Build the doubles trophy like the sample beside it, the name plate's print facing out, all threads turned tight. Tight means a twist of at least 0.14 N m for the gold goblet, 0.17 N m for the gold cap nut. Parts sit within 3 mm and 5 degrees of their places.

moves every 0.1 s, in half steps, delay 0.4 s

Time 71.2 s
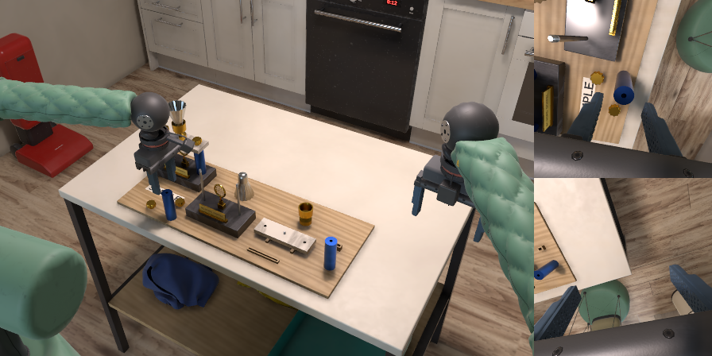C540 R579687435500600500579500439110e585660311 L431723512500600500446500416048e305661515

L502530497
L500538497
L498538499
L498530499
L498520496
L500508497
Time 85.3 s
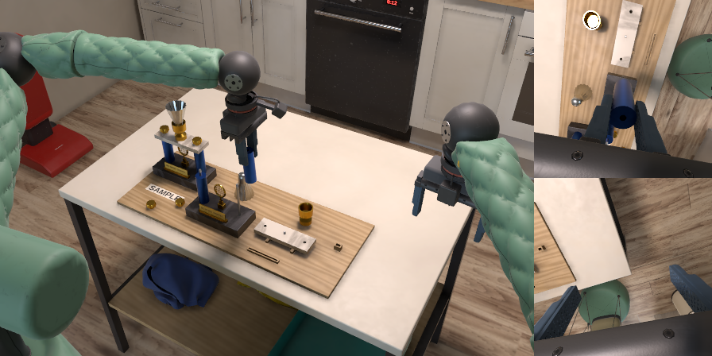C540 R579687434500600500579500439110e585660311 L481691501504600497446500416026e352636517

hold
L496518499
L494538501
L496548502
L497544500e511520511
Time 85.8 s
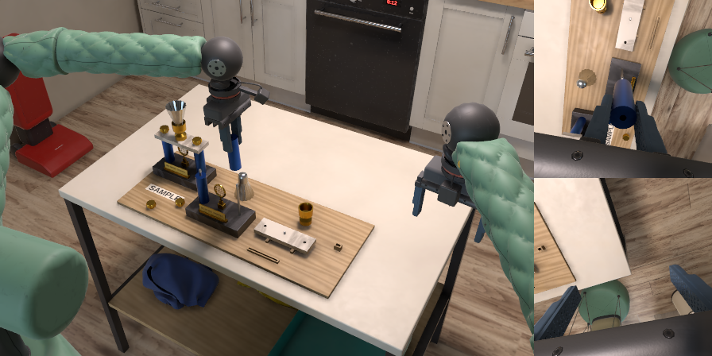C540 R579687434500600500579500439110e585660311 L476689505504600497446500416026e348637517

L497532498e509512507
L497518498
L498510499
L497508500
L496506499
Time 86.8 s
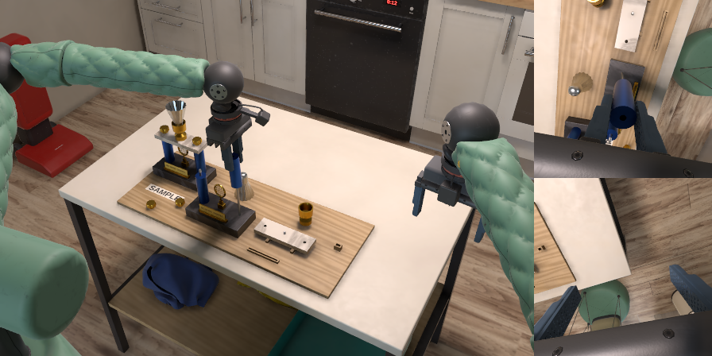C540 R579687434500600500579500439110e585660311 L476703505504600497446500416026e347643520

hold
L498512499502500504500
L500528497505500506500e533502503
L501550496505500506500e534508506
L500568497504500505500e531522512
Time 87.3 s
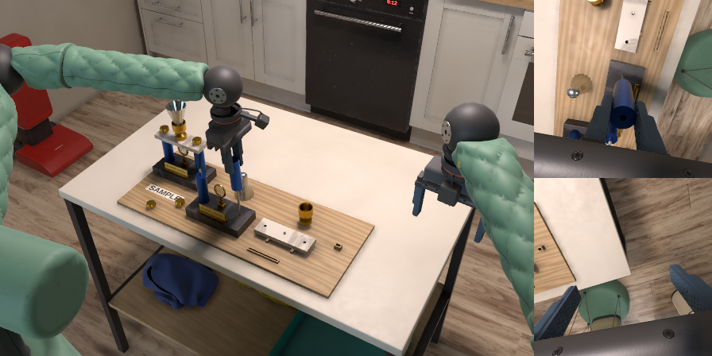C540 R579687434500600500579500439110e585660311 L476705505505600497446500416026e347644520

L498574499e526530515
L497568500e521532516
L497546500e516526512
L496528499e514520508
L497512498e511512506
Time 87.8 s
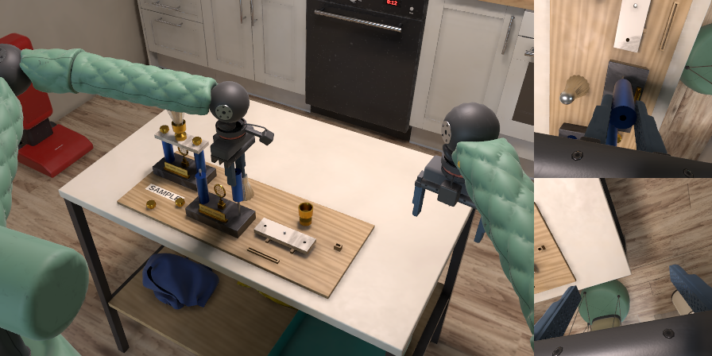C540 R579687434500600500579500439110e584660311 L476718504500600501446500416026e352647522

hold
hold
hold
L497498500500500500513
hold
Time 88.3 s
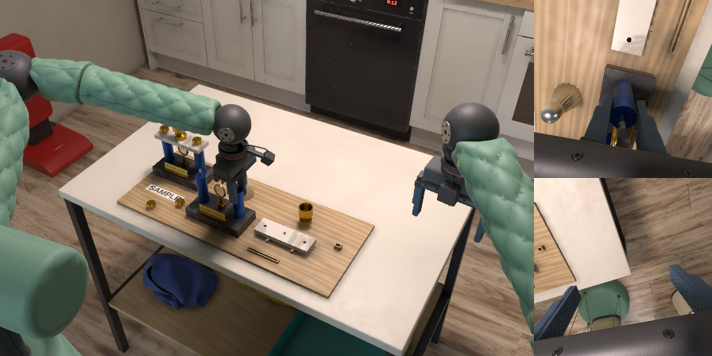C540 R579687434500600500579500439110e584660311 L476728504500600501446500416026e353650523

hold
hold
hold
hold
L498468499
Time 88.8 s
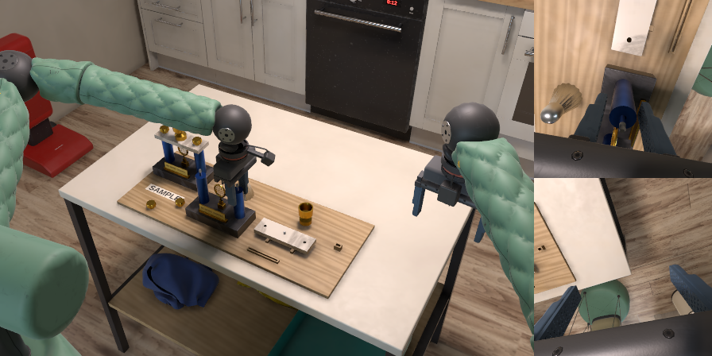C540 R579687434500600500579500439110e585660311 L476728504500600501446500416039e353650523

L500440497500500500530
L512432491e517476491
L526446482e537476491
L552484469e568490497
L571528461e593506501
L575554459498498499500e599518503
L569560460e594522502
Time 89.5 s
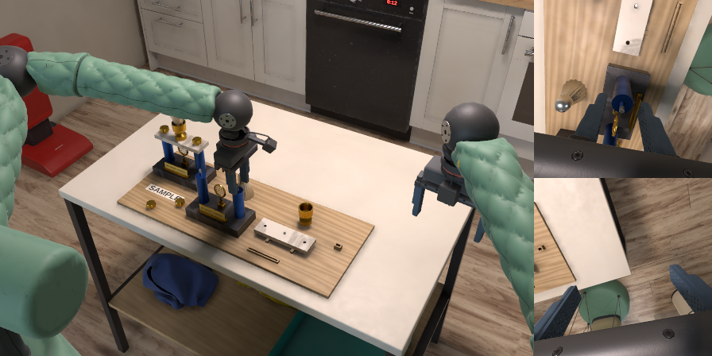C540 R579686434500600500579500439110e584660311 L479715502500600501446500416060e355644521

L560560465e587526502
L550562468e580532501
L532548479
L517534488
L505516496
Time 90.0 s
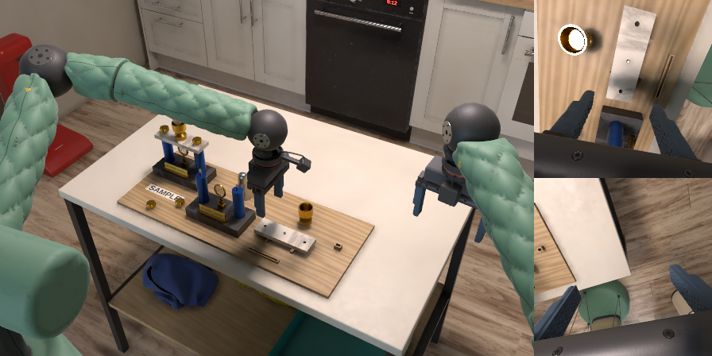C540 R579687435500600500579500439110e585659311 L499729492500600500447500415069e379646521

L498504499
hold
hold
L497520498
L497544498e518526506
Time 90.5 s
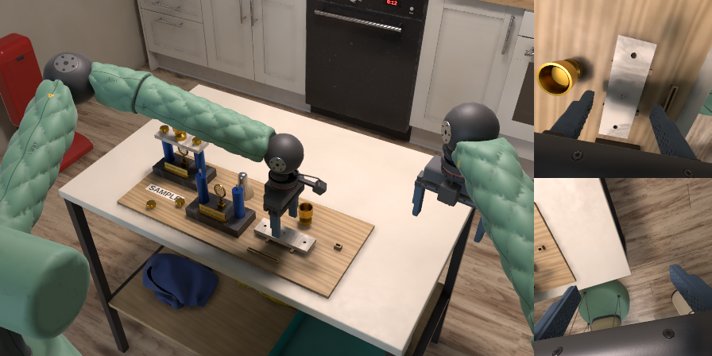C540 R579687434500600500579500439110e584660311 L504738489500600500447500415069e386650521

L497544500
L497530500
L496516499
hold
hold
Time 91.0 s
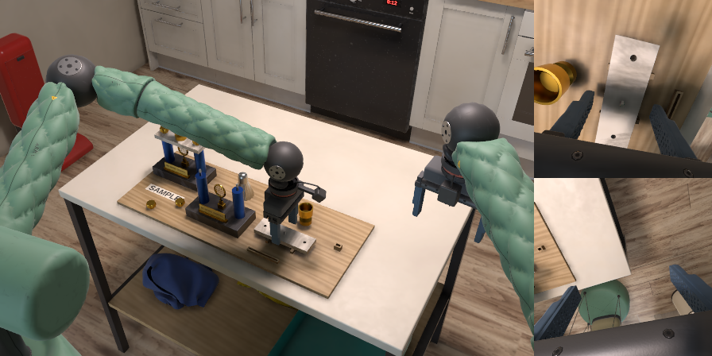C540 R579687434500600500579500439110e584660311 L504745489500600500447500416069e387653522

hold
L498496499500500500460
L498496499500500500460
L497498500500500500460
L497498500500500500460
L497498500500500500490
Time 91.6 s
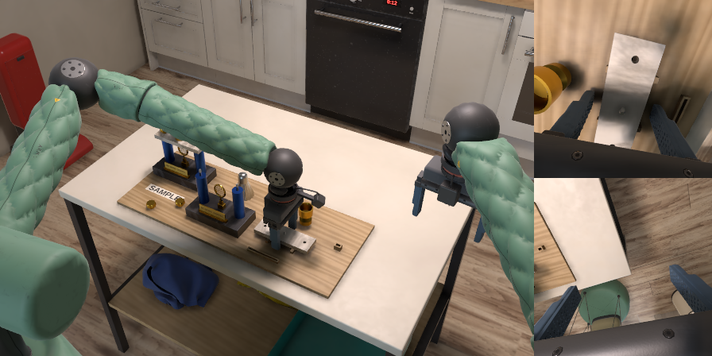C540 R579687434500600500579500439110e584660311 L504747489500600500447500415069e388654522

L497498500500500500490
L497498500500500500490
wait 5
L498468499
L497434500e498478493
L492408501e489464489
L485392503e479462488
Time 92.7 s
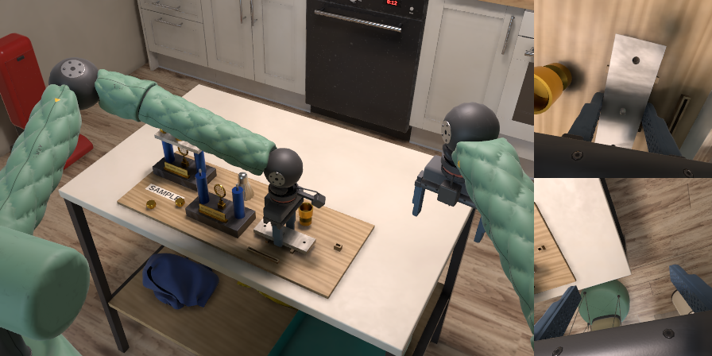C540 R579687434500600500579500439110e584660311 L504747489500600500446500416047e388654522

L477390507e472466491
L466394511e463470492
L449404516e448476495
L434420520e436484498
L418442525e422494503
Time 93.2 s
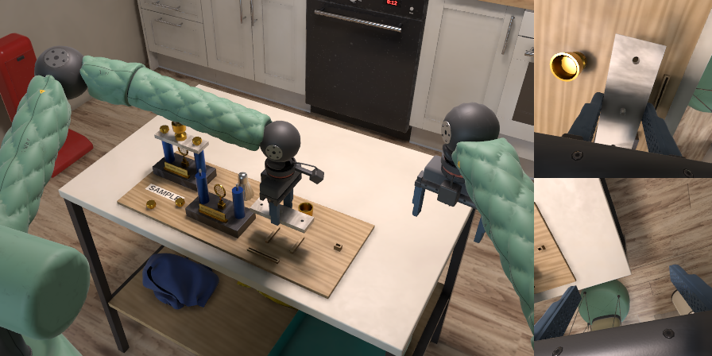C540 R579687434500600500579500439110e584659311 L501723490500600500446500416047e380644519

L404464529e411506507
L397490532500500500500e407520509
L398512530e409532510
L411526527e423536508
L429528523e439532506
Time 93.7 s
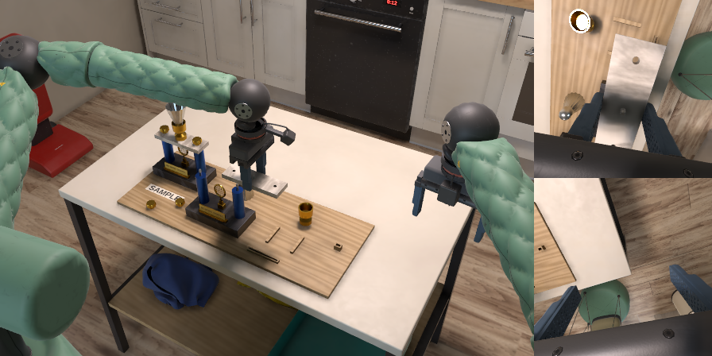C540 R579687434500600500579500439110e584660311 L482705496500600500446500416047e358639519

L449526516e461528505
L468518508e479518504
L484508501
L494500501
hold
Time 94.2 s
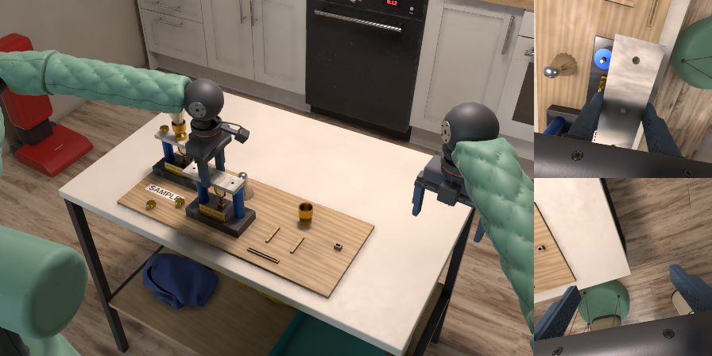C540 R579687434500600500579500439110e585660311 L461711503501600500446500416047e336647520

hold
L507496513501500498500
L518498529504500498500
L520500533505500496500
L518500529505500496500
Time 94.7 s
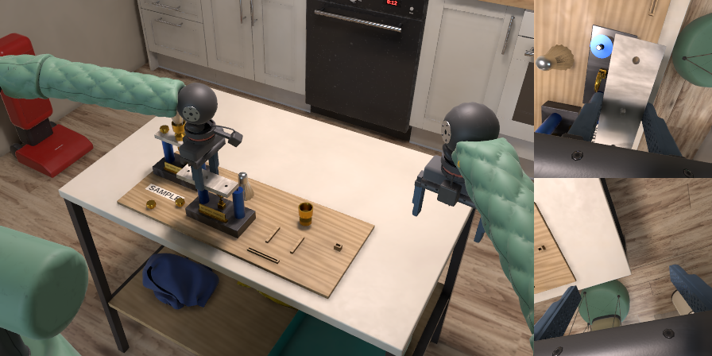C540 R579687434500600500579500439110e585660311 L459713503500600500446500416047e334647520

L511500521
L504500511502500497500
L501500506e512500501
L499502502
L500504500
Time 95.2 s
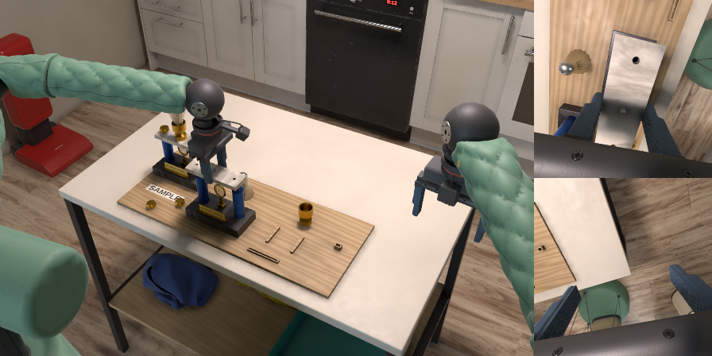C540 R579687435500600500579500439110e584660311 L464714511502600503446504416047e337649521

L498504499
L497504500
L497506500
L497506498
L495506496
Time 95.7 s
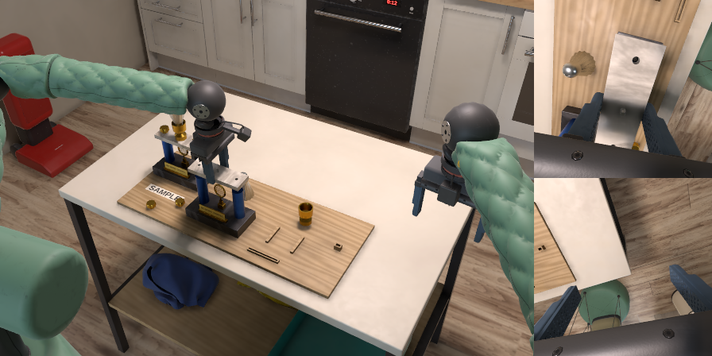C540 R579687434500600500579500439110e584660311 L465716512503600504446505416047e337649521

L497506498
L497508498
L498508499496500502500
L498506499494500505500
L497506500495500504500
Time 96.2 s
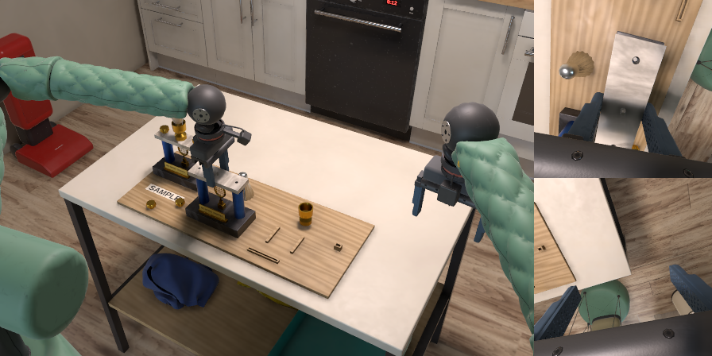C540 R579687434500600500579500439110e585660311 L465718512503600504446505416047e337650521

L497504500496500502500
hold
hold
hold
L497500500500500500515
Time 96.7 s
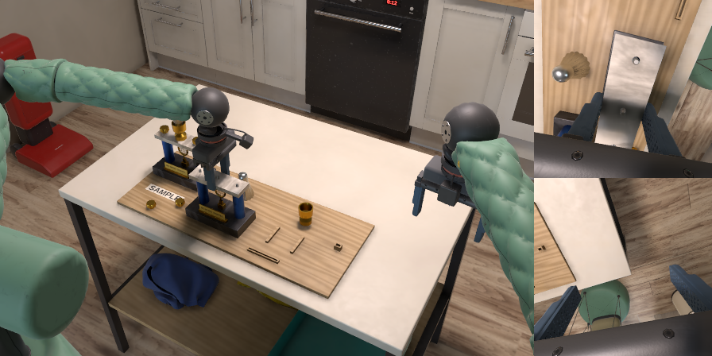C540 R579687434500600500579500439110e585660311 L465721512500600500446500416047e339651522

hold
hold
hold
hold
hold
hold
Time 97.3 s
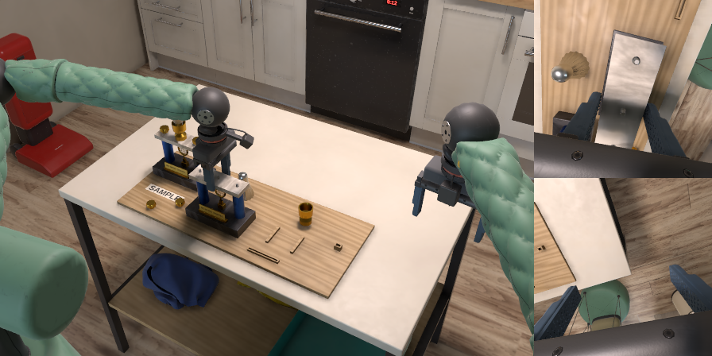C540 R579687434500600500579500439110e585660311 L465721512500600500446500416062e339652522

L498472499e507490498
L492448501500494500482e501482493
L462448506500474500500e470486490
L432466513500450500500e441496487
L414486517500432500500e425506485
L410504519500424500500e424514484
L412518518500422500500e425522485
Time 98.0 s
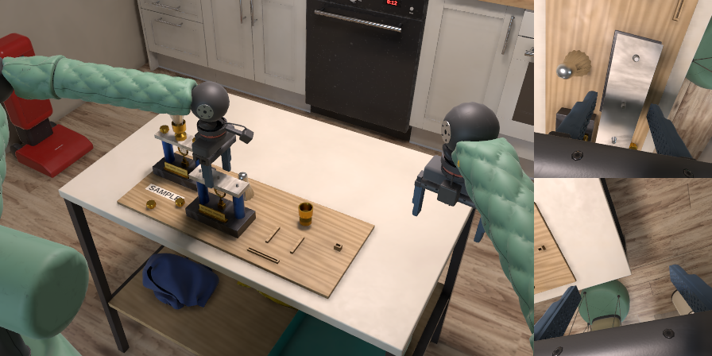C540 R579687434500600500579500439110e584660311 L463715512500600500450500413050e335648520

L417526516500424500500e430528486
L415536518500420500500e429532483
L418542515500420500500e432534483
L426548514500420500500
L435556513499422502500e451564498
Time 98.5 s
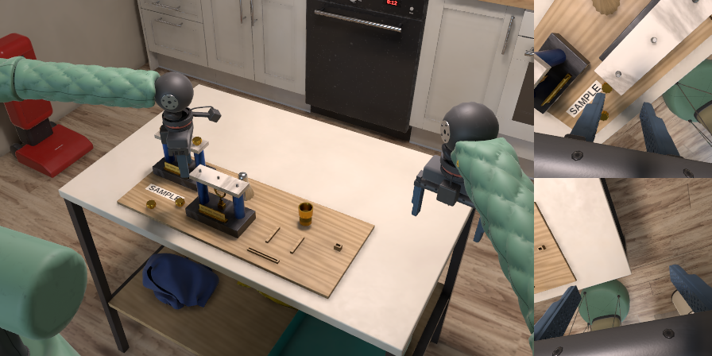C540 R579686434500600500579500439110e585660311 L441715517500600500514500401044e312652515

L447564510499428502500
L460568509500434500500
L478554503500458500500
L491538498500480500500
L497518498502492501500e508514509
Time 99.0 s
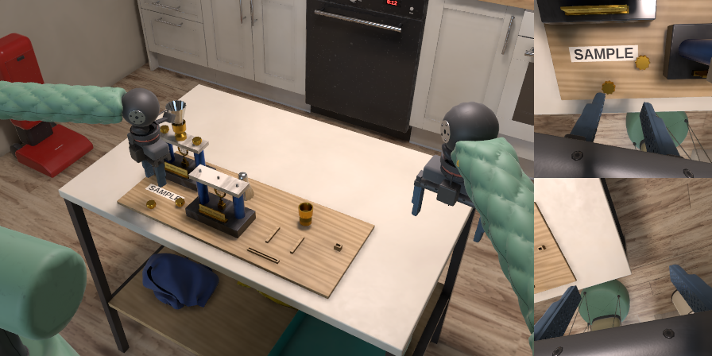C540 R579686434500600500579500439110e585660311 L421729521500600500578500438044e294667511

L500502497
hold
hold
hold
hold
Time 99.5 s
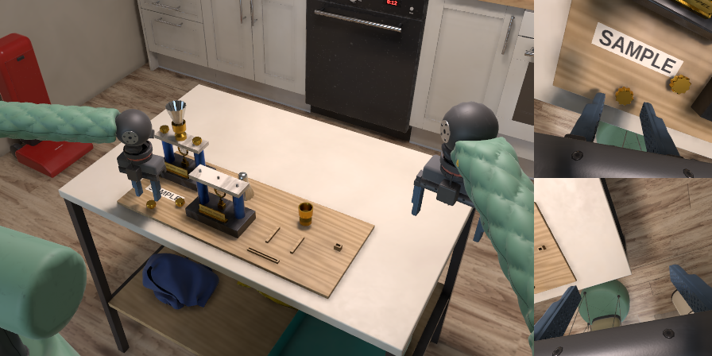C540 R579687435500600500579500439110e585660311 L416741522500600500593500462044e291672511

hold
L501496498
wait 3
L500516497
L500534497
L500536497
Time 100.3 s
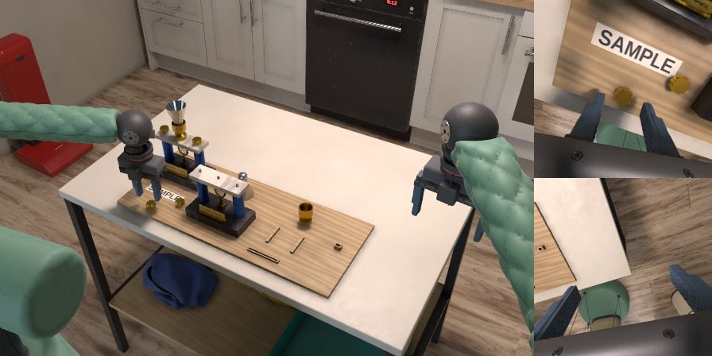C540 R579687435500600500579500439110e585660311 L417740522500600500593500462044e291672511

L500526497
L498512499
hold
hold
hold
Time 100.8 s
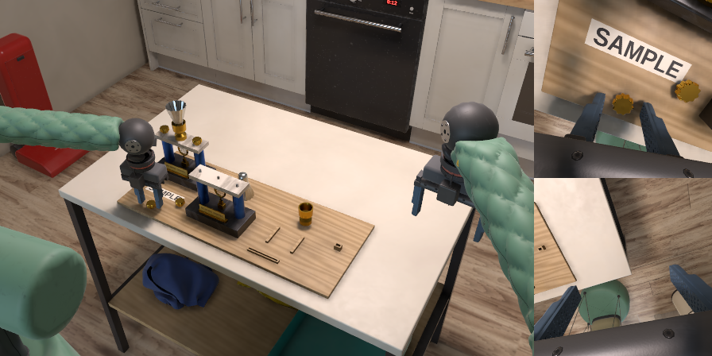C540 R579687435500600500579500439110e585660311 L417748522500600500593500462044e292675512

L501496498500500500460
L501496498500500500460
L500498497500500500460
L498498499500500500470
hold
hold
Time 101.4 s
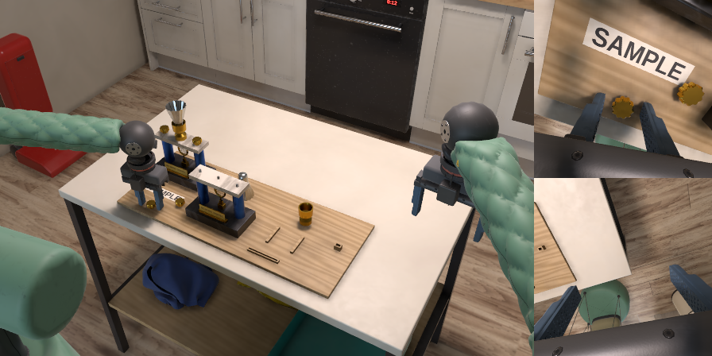C540 R579687435500600500579500439110e585660311 L417748522500600500593500462030e292675512

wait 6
L502472497500492500500
L507446498500482500500e509476502
L517432498500460500500e522462504
L529428495500438500500e535458510
L539432495500428500500e546454513
L545436494500426500500e553450513
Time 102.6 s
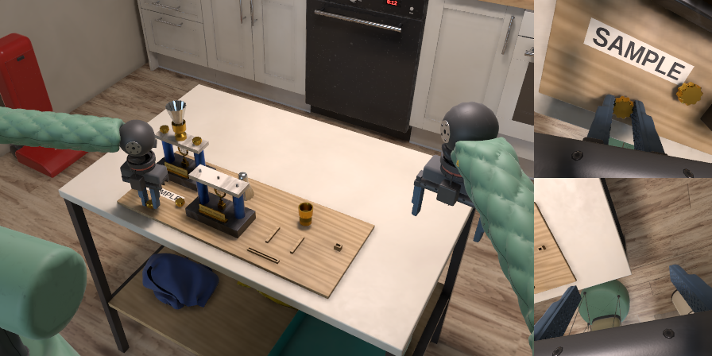C540 R579687435500600500579500439110e585660311 L417744522500600500594500466023e292673512

L546438496500426500500e557450511
L551440494500426500500e560450511
L553442493501428498500e562448508
L555444494501426498500e564446506
L555448494500428500500e566448506
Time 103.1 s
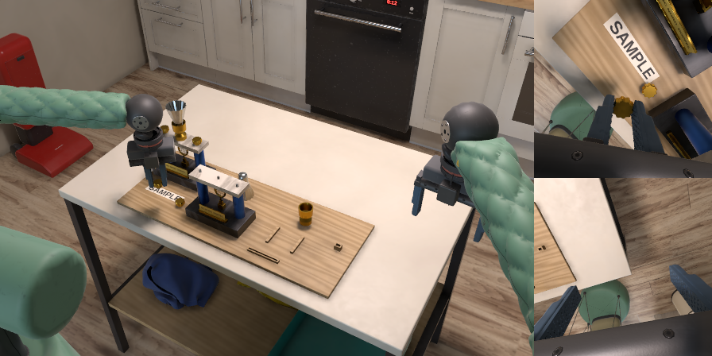C540 R579687435500600500579500439110e585660311 L427726521500600500596500527023e303660514

L555452494500430500500e569450503
L552458495500438500500e564456502
L545466494501448498500e557464501
L534476496501466498500e549474502
L522486497500484500500
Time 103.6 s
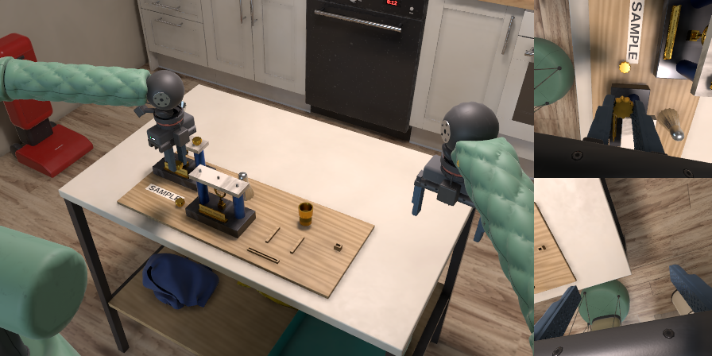C540 R579686434500600500579500439110e585660311 L442712520500600500556501583023e318645514

L511492499
hold
hold
hold
hold
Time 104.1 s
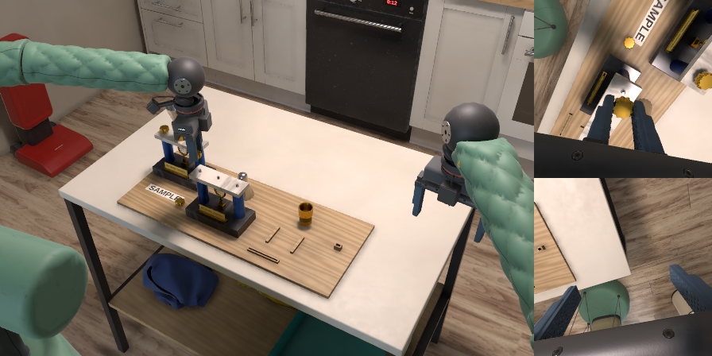C540 R579687434500600500579500439110e585660311 L453705519500600500525500597023e327638514

hold
L496498499
hold
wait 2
L497516500
L497532500
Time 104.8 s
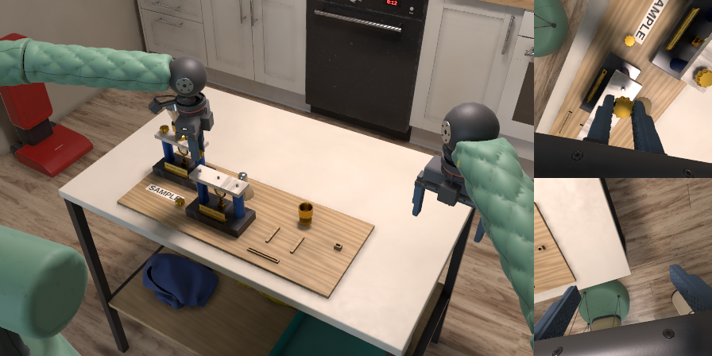C540 R579687434500600500579500439110e585660311 L453705519500600500525500597023e327638514

L497536500
L497528498
L497520498
L498512499
L498508499
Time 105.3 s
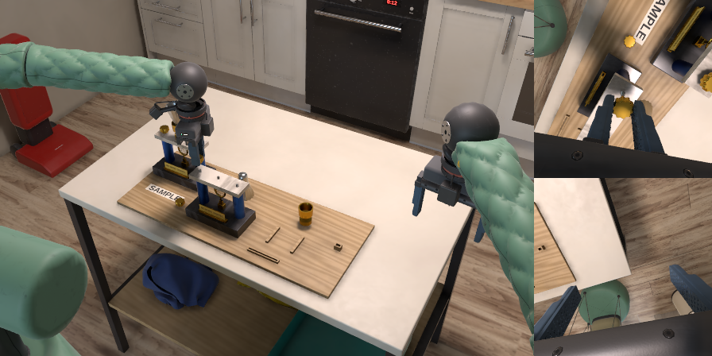C540 R579687434500600500579500439110e585660311 L453711520500600500525500597023e327641515

L497506500
L497504500
L497504500e512498501
hold
hold
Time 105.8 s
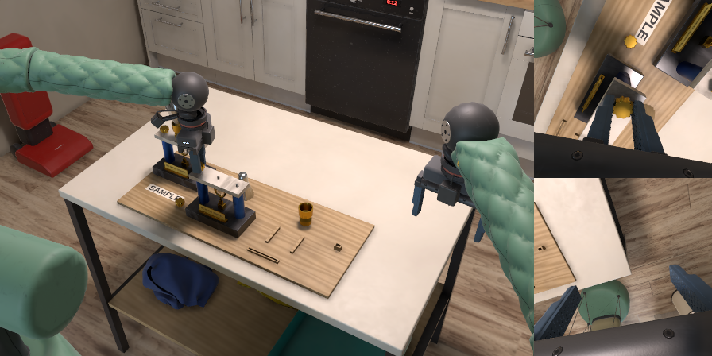C540 R579687434500600500579500439110e585660311 L453716519500600500525500597023e327642516

hold
hold
hold
hold
hold
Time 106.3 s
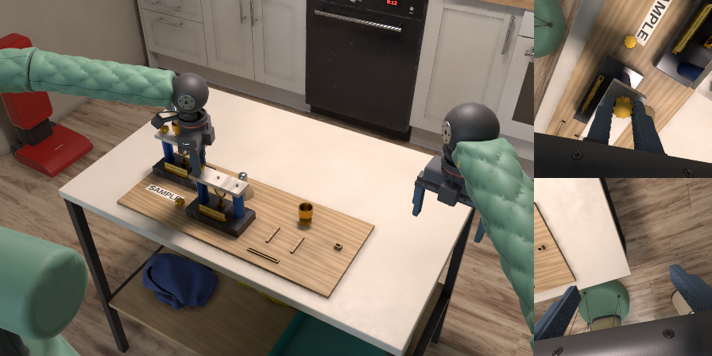C540 R579687434500600500579500439110e585660311 L453716520500600500525500597023e327642515

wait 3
L498500499500546500500
L498500499500592500500e509530517
L498500499500606500500
L498500499500610500500e508530516
L498500499498608499500
L498500499498608499500e509528515
